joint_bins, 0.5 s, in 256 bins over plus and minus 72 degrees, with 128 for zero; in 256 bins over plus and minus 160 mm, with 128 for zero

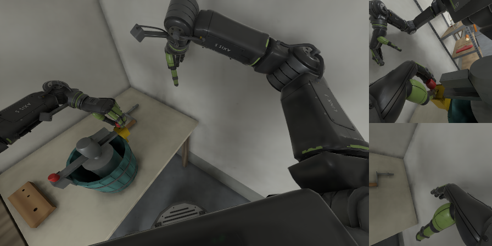R joints 94 26 -74 95 -120 93 -117, 554 -73 1150, 0 -1 -100, 100 0 0, 96, tips 15 -12 123, 21 106 124, 4 106 125, -13 107 122, -28 104 102. L joints 74 45 -80 69 -35 85 90, 467 166 1012, -20 -42 -88, 26 85 -46, 8, tips 14 -35 123, 24 -60 125, 6 -56 124, -10 -43 56, -22 -41 51. Torso joints 471. Base. Camera 98 -15 1433, 60 -13 -79, -22 -98 0

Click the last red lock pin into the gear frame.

128 128 128 128 128 128 128 255 128 128 128 128 128 128 128 128 128 128 128 128 128 128 128 128 128 128 128 128 128 128 0 128 125 127 128 130 128 128 130 127 128 128 128 128 128 128 128 128 128 128
